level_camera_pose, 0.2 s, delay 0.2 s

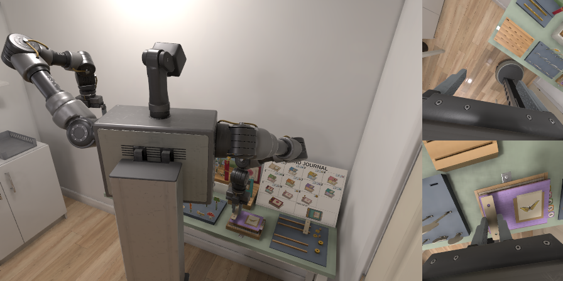R 155 919 1041, 0 100 0, 91 0 -41, 21. L -557 505 1193, 0 100 0, 100 0 -8, 110. Base. Camera 1797, 1 45 89, 100 -3 0
R539730510500600500591500459021 L361626548500600500600500492110 B500500500

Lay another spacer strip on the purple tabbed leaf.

R536730512500600500591500459015
